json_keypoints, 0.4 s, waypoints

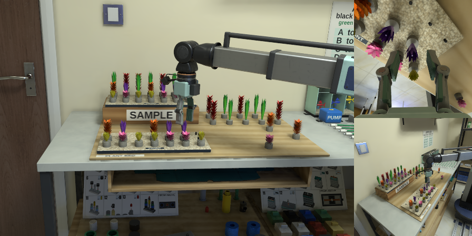R 678 -438 100, 0 0 -100, -70 -71 0, 46. Base. Camera 836 690 445, -11 -95 -29, -99 11 3
{"arm": {"points": [677.6, -438.3, 220.2, 701.0, -415.2, 100.2, 654.7, -461.8, 100.2]}, "base": [0.0, 0.0, 0.000]}

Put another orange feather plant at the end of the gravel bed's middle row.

{"arm": {"points": [610.1, -462.9, 266.6, 634.1, -439.0, 146.6, 586.5, -487.0, 146.6]}, "base": [-0.2, 0.0, 0.000]}
